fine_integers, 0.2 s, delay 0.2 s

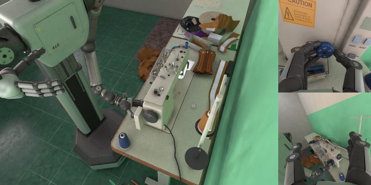R 364 -195 666, 33 94 -7, 92 -33 -19, 126, tips 0 -75 145, 23 74 147, 0 74 147, -23 74 147. L 436 112 84, 97 22 -11, 23 -96 13, 45, tips 0 32 144, 23 -19 146, 0 -30 147, -23 -20 147. Camera 868 -327 1084, -43 42 -80, 77 63 -8
36362,-19523,66643,-15698,-9002,-12741,12610,0,-7529,14510,2303,7361,14675,0,7361,14675,-2303,7361,14675,43596,11212,8371,-22538,-4035,-20576,4457,0,3216,14383,2303,-1938,14620,0,-3011,14683,-2303,-1960,14740

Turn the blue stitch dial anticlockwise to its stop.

36359,-19517,66628,-15705,-9017,-12743,12610,0,-7528,14510,2303,7360,14675,0,7360,14675,-2303,7360,14675,43828,11447,8703,-23097,-12493,-22869,2994,0,238,13344,2303,-381,14040,0,-1111,14183,-2303,-60,13940
